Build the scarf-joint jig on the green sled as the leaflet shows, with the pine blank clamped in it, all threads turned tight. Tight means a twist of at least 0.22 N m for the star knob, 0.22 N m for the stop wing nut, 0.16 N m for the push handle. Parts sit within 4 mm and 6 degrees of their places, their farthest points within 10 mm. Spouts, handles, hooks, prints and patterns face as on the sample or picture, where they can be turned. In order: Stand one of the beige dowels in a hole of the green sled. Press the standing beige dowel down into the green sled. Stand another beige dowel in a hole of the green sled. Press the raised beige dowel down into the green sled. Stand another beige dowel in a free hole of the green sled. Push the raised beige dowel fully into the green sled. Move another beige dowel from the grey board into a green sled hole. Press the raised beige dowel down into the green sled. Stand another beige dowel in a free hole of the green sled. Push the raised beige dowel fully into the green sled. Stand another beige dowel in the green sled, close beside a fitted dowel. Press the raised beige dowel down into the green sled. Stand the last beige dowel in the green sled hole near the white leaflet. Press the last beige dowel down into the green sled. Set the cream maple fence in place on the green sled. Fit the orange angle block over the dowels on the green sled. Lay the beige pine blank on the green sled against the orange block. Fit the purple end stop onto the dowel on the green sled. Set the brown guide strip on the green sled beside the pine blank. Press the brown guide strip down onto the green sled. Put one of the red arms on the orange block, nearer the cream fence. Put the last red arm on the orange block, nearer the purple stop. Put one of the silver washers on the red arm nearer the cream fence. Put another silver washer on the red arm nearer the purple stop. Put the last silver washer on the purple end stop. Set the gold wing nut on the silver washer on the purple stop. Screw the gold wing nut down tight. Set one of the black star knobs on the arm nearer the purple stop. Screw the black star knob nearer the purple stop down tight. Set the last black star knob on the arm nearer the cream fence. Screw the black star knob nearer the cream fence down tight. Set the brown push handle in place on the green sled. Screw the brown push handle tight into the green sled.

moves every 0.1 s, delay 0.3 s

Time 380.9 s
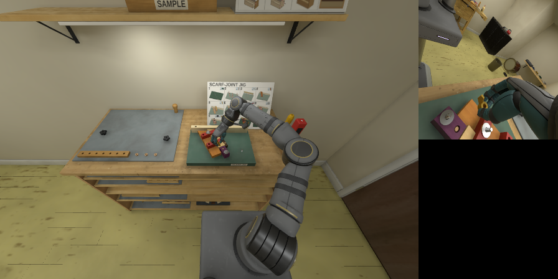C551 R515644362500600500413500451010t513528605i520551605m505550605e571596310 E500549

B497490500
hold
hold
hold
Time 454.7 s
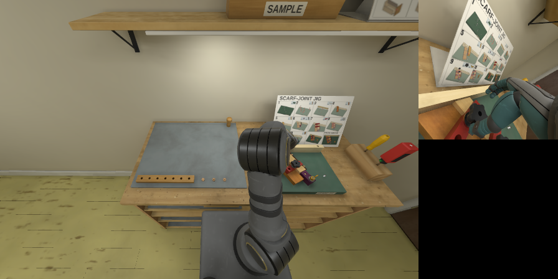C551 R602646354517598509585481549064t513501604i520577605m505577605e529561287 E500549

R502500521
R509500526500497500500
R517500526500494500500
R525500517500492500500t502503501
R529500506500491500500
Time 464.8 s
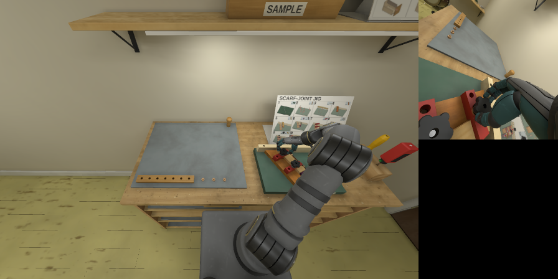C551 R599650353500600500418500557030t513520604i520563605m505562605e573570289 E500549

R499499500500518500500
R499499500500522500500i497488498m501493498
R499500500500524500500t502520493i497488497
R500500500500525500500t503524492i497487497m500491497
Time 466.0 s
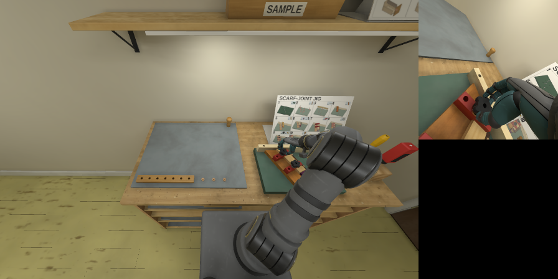C551 R599650353500600500460500592025t513521604i521562605m505556605e565562283 E500549

R500499501500525500500t503521493i497488497m500493497
R500499501500525500500t503524492i497486497m500492497
R500499501500525500500t503526490i497485496m500491496
R501499501500525500500t504527490i497484496
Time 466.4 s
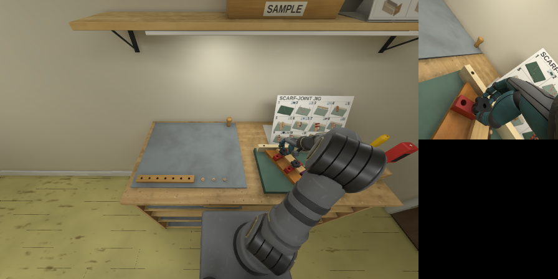C551 R599649353500600500486500599026t513521604i521562605m505556605e562559280 E500549

R501499501500525500500
R501500501500524500500m501490497
R501500501500524500500
R501500501500524500500
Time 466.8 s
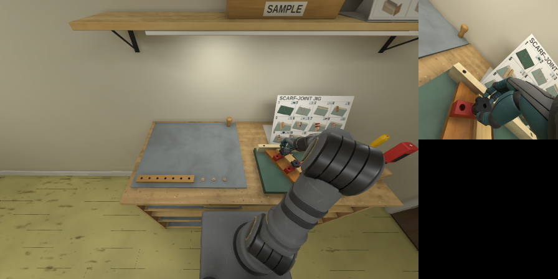C551 R599649353500600500513500599025t512521604i521562605m504556604e557557278 E500549

R501500501500525500500
R501500501500525500500
R501500501500525500500
R501501501500525500500e461507522
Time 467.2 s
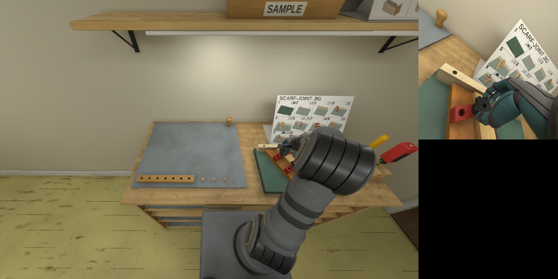C551 R599649353500600500538500592025t513521604i521561605m505556605e553556278 E500549

R501501501499525500500
R502501500499525499500
R502500501500521499500
R502499501
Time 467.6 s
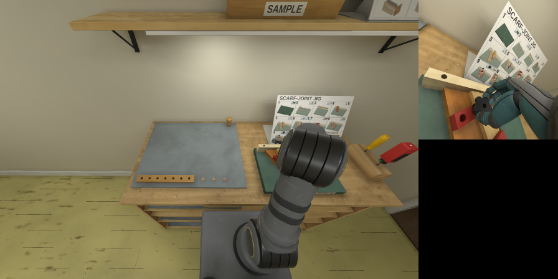C551 R599650353499600500562501579025t512521604i522561605m505556605e545557282 E500549

R501500501500495501500e514494493
Rt506528489m500491496
hold
hold
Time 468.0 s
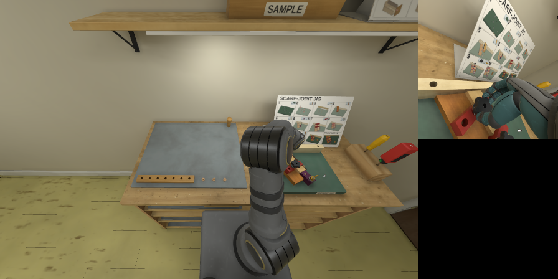C551 R600650353499600500578500562025t511521604i522561605m505556605e531562290 E500549

hold
hold
hold
R500501500499502500500
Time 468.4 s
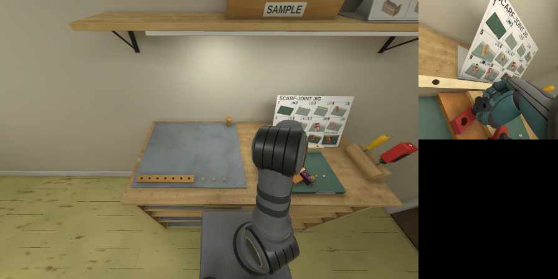C551 R599650353498600500573501568025t513521604i522561605m505556605e536559287 E500549

R500502499499506500500
R501502499499512500500
R501501500500514500500
Rt506527489i496483495m500491497
hold
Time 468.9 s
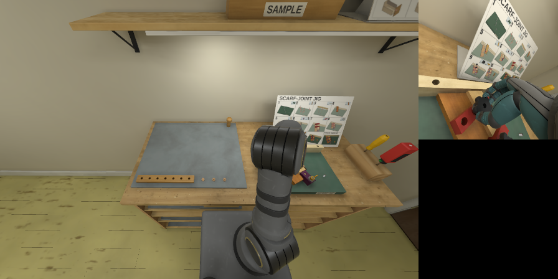C551 R599650353498600500574501567025t513521604i522561605m505556605e535560288 E500549

hold
hold
hold
R501501500499503500500
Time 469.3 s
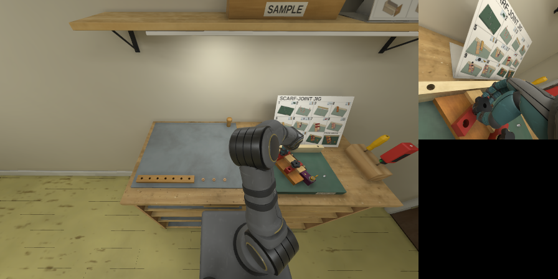C551 R599650352499600500582501558025t512522604i522561605m505556605e527565292 E500549

R502501499499507500500e475523516
R502501499499511500500e461540525
R502501499499514500500t508527489e452559532
R501500500500513500500e456563530
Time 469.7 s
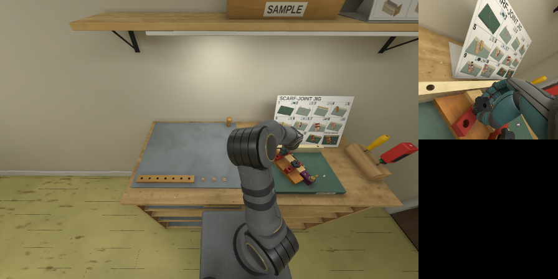C551 R599650353499600500582501557025t512522604i522561605m505556605e526565293 E500549

hold
R501500501
hold
hold
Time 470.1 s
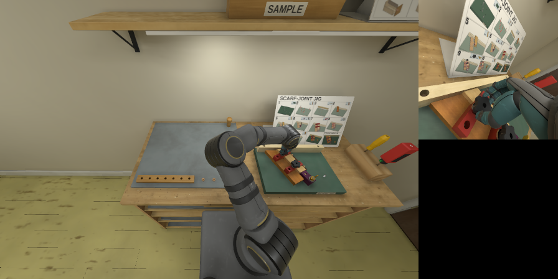C551 R600650352499600500589501546025t514522604i522562605m505556605e513579301 E500549

hold
Rt506522492i496486496m500493498
Rt502509498i498494499m500497499
Rt500499500i500501500m500501500
Rt500499500i500501500
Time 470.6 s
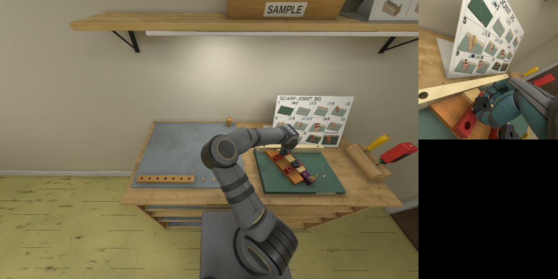C551 R599650352499600500590501544025t513521604i522562605m505556605e510585303 E500549

Rt501499500i500502500m500502500
Rt501499500i500502500m500503500
Rt501495500i500505500m500506500
Rt501488500i499511500m500514500
Rt500483500i498514500m500516500
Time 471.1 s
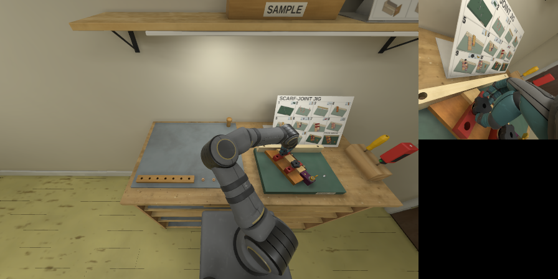C551 R599650352499600500590501544030t512518604i522564605m505557605e510586304 E500549

Ri498512500m500514500
Ri499505500
Rt500497500i499500500
Ri500498500
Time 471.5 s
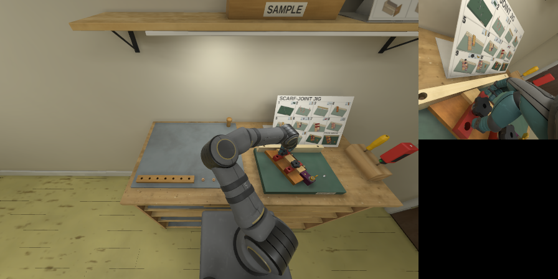C551 R599650352499600500590501544056t513506604i521576606m505572605e510586304 E500549

R500500500500496500500
R500500500500491500500
R500500500500484500500
R501500500500479500500
R501500500500477500500
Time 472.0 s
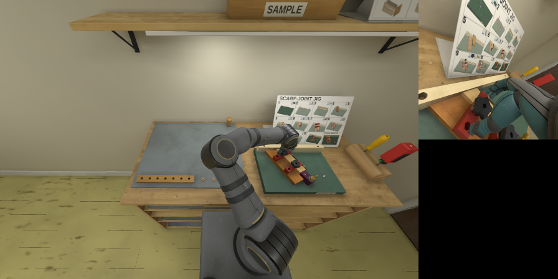C551 R599650352499600500590501544064t513501604i520578605m505577605e510586303 E500549

R501500500500476500500
R501500500500475500500
R500500500500475500500
R501500500500475500500
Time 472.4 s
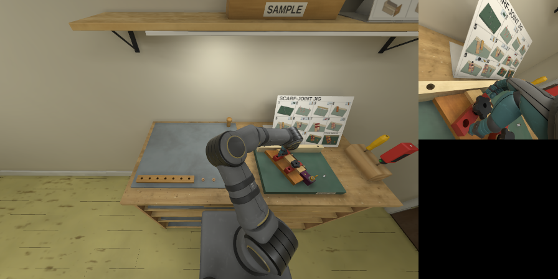C551 R599650352499600500580501561064t513501604i520578605m505577605e515578301 E500549

R501499500500475500500
R501499500500475500500
R500499501500474500500
R500499501500474500500
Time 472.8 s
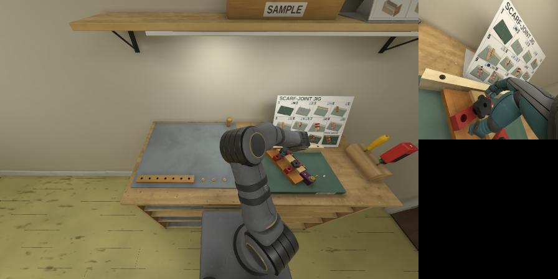C551 R599650352499600499561501580064t513501604i520578605m505577605e524570297 E500549

R500499501500475500500e519499503
R501500500500475500500
R500500500500475500500
R500500500500475500500
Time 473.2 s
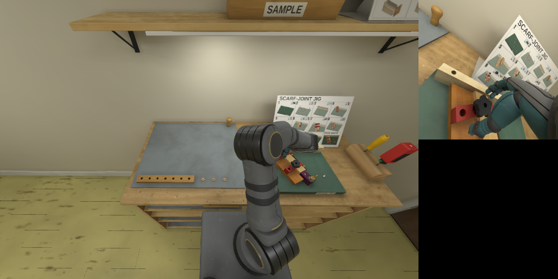C551 R599650353499600499536501593064t513501604i520578605m505577605e531567296 E500549

R500500500500475500500
R500500500500475500500
R501500500500475500500
R500500500500475500500
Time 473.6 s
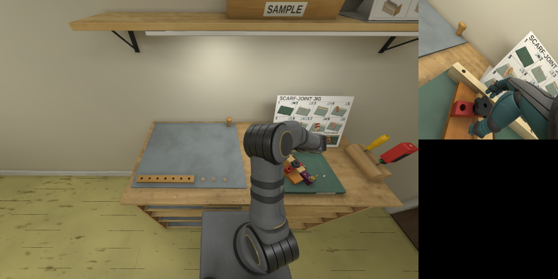C551 R599650353500600499510501600064t513501604i520578605m505577605e537567298 E500549

R500500500500475501500
R500500500500475501500
R501500500500475501500
R501500500500475500500
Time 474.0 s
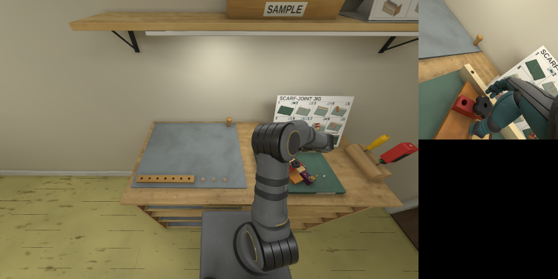C551 R599650353500600499482501598064t513501604i520578605m505577605e542568300 E500549

R501500500500475500500
R500500500500475500500
R500500500500475500500
R500500500500476500500
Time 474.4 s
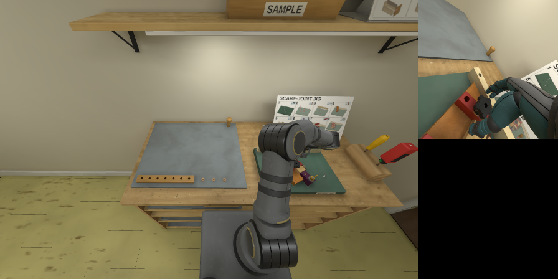C551 R599650352500600499456501590064t513501604i520578605m505577605e548571303 E500549

R500499500500476501500
R500499500500475501500
R500500500500475501500
R500500501500475500500
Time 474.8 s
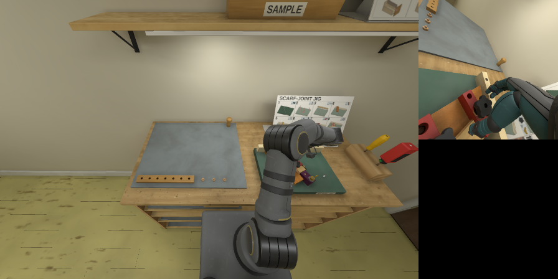C551 R599650352501600499433501574064t513501604i520578605m505577605e553575305 E500549

R500500501500475500500
R500500500500475500500
R500500500500475500500
R500500500500475500500
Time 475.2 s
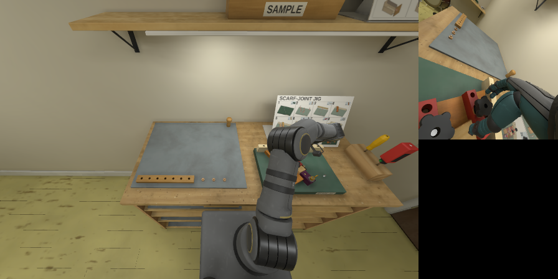C551 R599650352500600499416501554064t513501604i520578605m505577605e557579307 E500549

R500500500500476500500
R500499501500479501500
R500500500500484501500
R500500501500490500500
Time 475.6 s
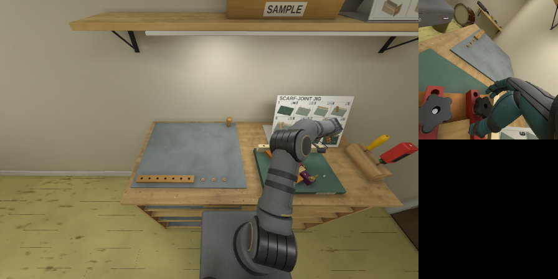C551 R599650352501600499404501529064t513501604i520578605m505577605e561583309 E500549

R499500500
hold
hold
hold
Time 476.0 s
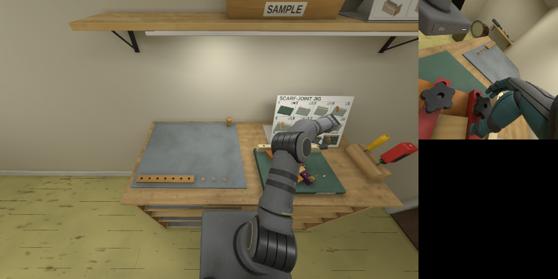C551 R599650353500600499400500509064t513501604i520578605m505577605e563587310 E500549

Rt500503500i500498500m500497500
Rt500505500i500495500m500495500
Rt500505500m500495500
Rt500505500i500495500m500495500
Rt500505500i500495500m500495500
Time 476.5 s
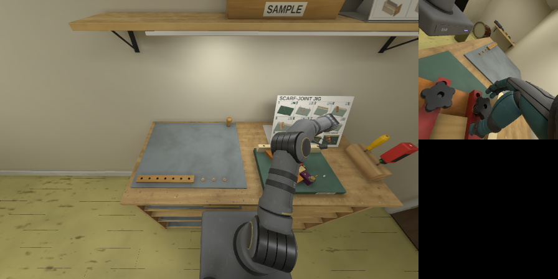C551 R599650353501600499400501507064t513501604i520577605m505577605e563587310 E500549

Rt500505500i500495500m500495500
Rt500505500i500495500m500495500
Rt500505500i500495500m500496500
Rt500504500i500495500m500495500
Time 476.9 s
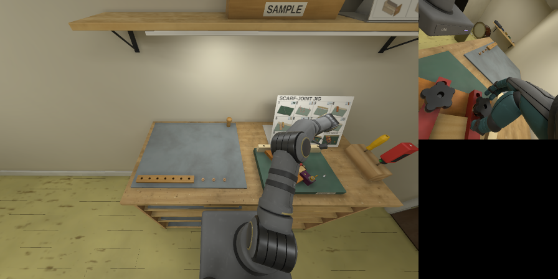C551 R599650353501600499400501507052t513507604i520571605m505570605e563587310 E500549

Rt500504500i500495500m500496500
Rt500504500i500495500m500496500
Rt500504500i500494500m501496500
Rt500504500i500499500m501501500
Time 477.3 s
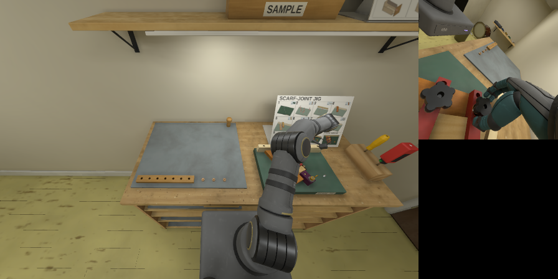C551 R599650353501600499400501507040t513512604i520565605m505565605e563587310 E500549

R501500500t500504500
Rt500504500
Rt500504500
Rt499500500i500498500
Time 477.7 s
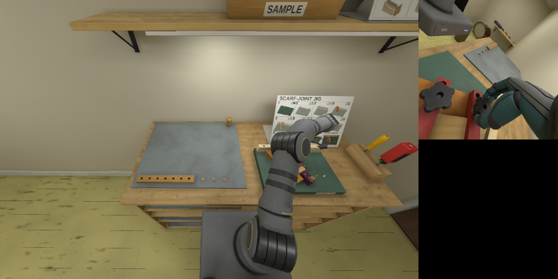C551 R599650353501600499400501507033t513516604i520561606m505562605e563587310 E500549

Rt500509498i499493499m500495499
Rt502520494i498488497m499489497
Rt503529489i498484495m499485495
R500499500500501500500i498485496
R500499501500507500500i498485496
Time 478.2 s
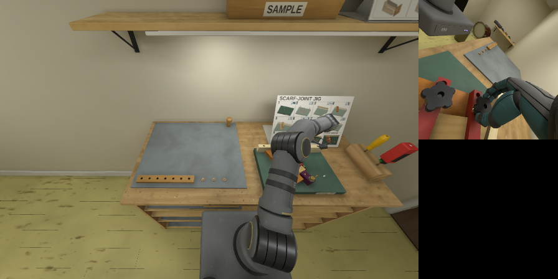C551 R599650353501600499400501507030t513520604i520561606m506563605e563587310 E500549

R500499501500514500500m500486496
R500499501500520500500
R499499501501523500500m500488496
R499499501501525500500
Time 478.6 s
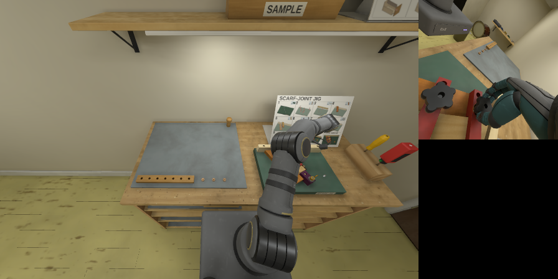C551 R599650352501600499401501511026t512522604i521559605m505562604e563587310 E500549

R499499502501525500500
R500499503500526500500e487489496
R500499503500525500500
R500499503500521500500t509526490
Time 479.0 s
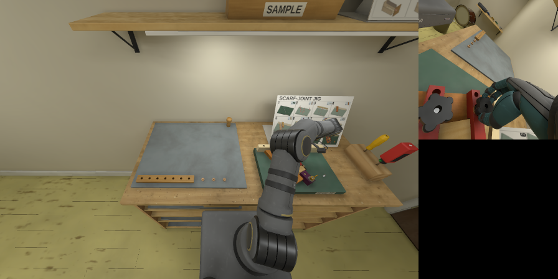C551 R599650352500600500406501534023t508523603i522559605m504558604e560583309 E500549

R500500501500494500500
hold
Rt511526490
hold
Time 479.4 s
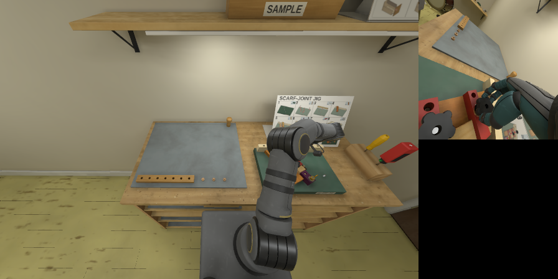C551 R599650352500600499417500555023t507523603i523558605m504559604e557579308 E500549

hold
hold
R500500501500501500500
R500500501500503500500
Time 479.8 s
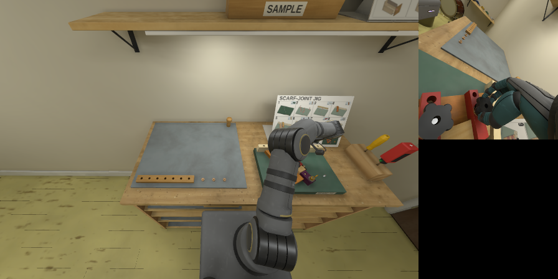C551 R599650352500600499410500544023t509523604i522559605m504558604e558581308 E500549

R500500501500507500500
R499500501500512500500
R499500501500517500500
R500500501500521500500t510526490i496485496
R500500501500521500500
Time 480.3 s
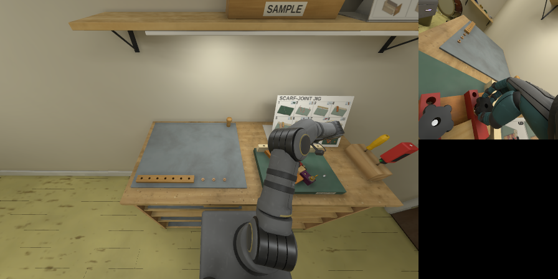C551 R599650352500600499412500547023t509523603i522559605m504558604e558581308 E500549

R500500501500517500500t513526490
R500500502500513500500
R500500502500510500500
R500500502500509499500
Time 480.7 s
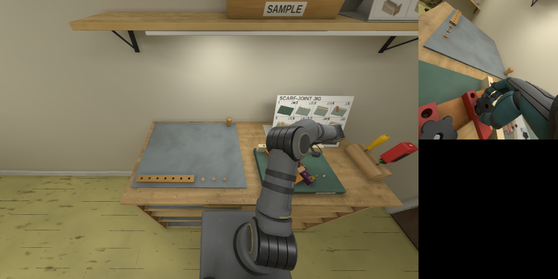C551 R599650352500600499423500563023t506523603i523558605m504559604e556578307 E500549

R500500502500509499500t515526489
R500500502500509499500
R501500501500509500500
R500500501500498500500
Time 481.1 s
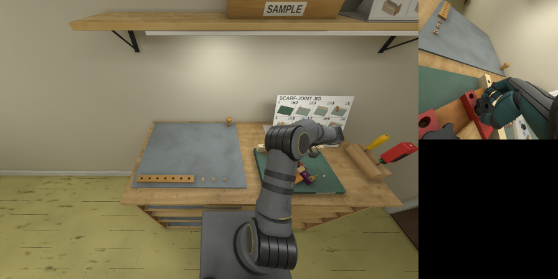C551 R599650352500600499429500571023t506523603i523558605m504559604e554576306 E500549

Rt516527489i494485495
hold
hold
hold
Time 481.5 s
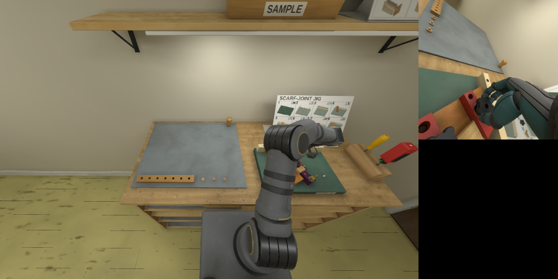C551 R599650352500600499432500573023t507523603i523558605m504559604e553575305 E500549

R500500501500495500500t517527489
R500500501500490500500
R500500501500488500500
R500500500500491500500
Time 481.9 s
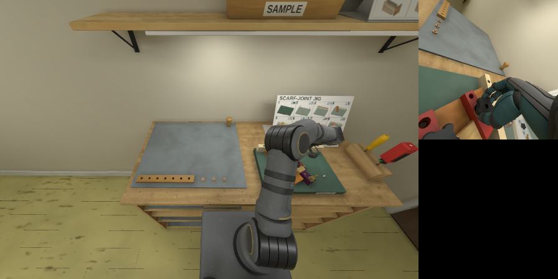C551 R599650352500600499429500571023t507523603i522558605m504559604e553576305 E500549

R500500500500495500500t515530487i496481494m501488496
hold
hold
hold
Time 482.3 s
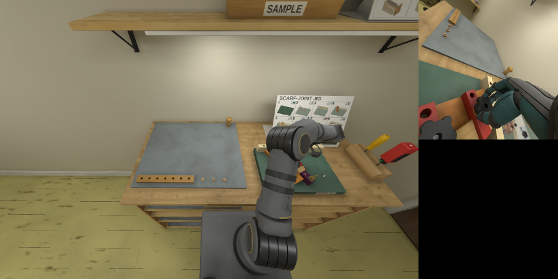C551 R599650352500600499421500562023t511523604i522559605m504558604e555577306 E500549

R500499500500500500500t512529488
hold
hold
hold
R500500500500500500500
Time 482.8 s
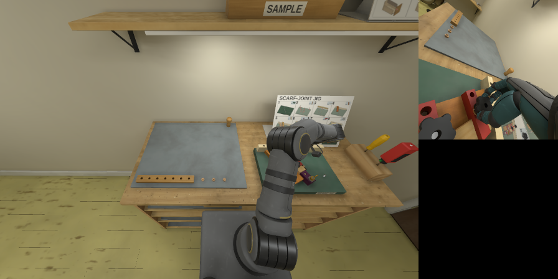C551 R599650352500600499420500560023t512523604i523558605m504558604e556578306 E500549

hold
hold
hold
Rt510528488
R499500500t505514496i497491498m500494498
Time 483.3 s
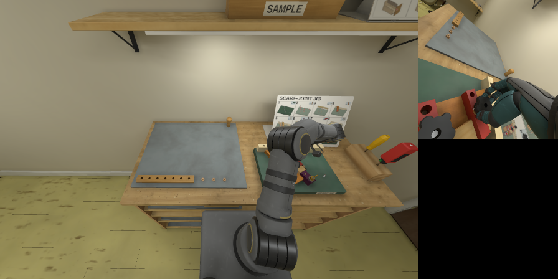C551 R599650352500600499419500559023t513523604i523559605m504558604e556578307 E500549

R498500499500502500500t500499500i500501500m500500501
R498500499499503500500m500501500
Rt501499500i500501500m500502500
Rt502499500i500502500m500503500
Rt502497500i500503500m500504500
Rt502489500i499509500m501512501
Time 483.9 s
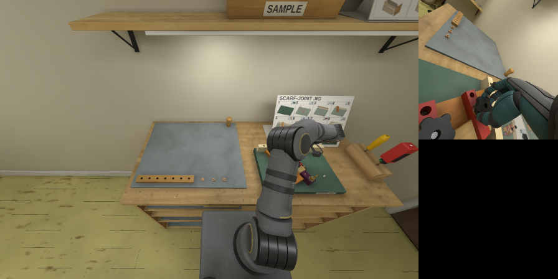C551 R599650352500600499420500560026t511521604i523560605m504559605e556578306 E500549

Rt503483500i499514499m502518500
Ri497510500m502518500
Rt500494500i497504500m501506500
Rt499500500i498499500m500497500
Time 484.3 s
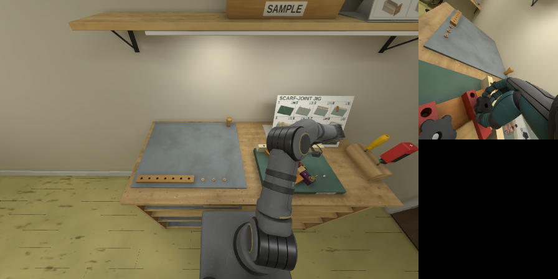C551 R599650352499600498421501561034t512517604i523564606m504563605e556578306 E500549

Rm500493500
hold
Rt500501500
hold
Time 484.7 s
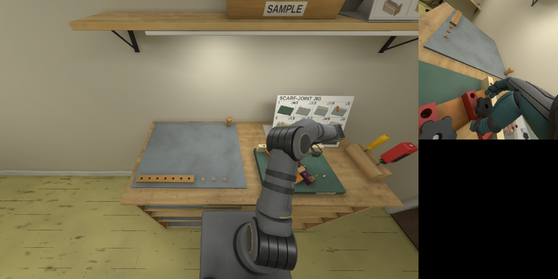C551 R599650352500600498421501561057t513505604i520573605m505576605e556578306 E500549

hold
R500495500
R500488500
R500475500
R500462500
R500453500
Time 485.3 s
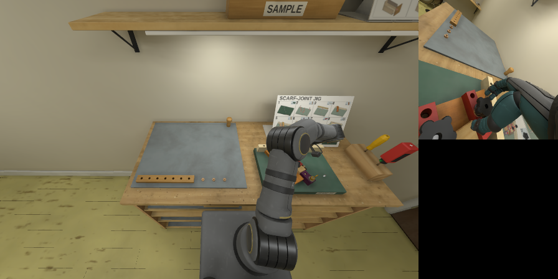C551 R599650352500600498421501561053t513507604i520572605m505572605e556578306 E500549

R500451500
R500458500
R500470500
R500481500
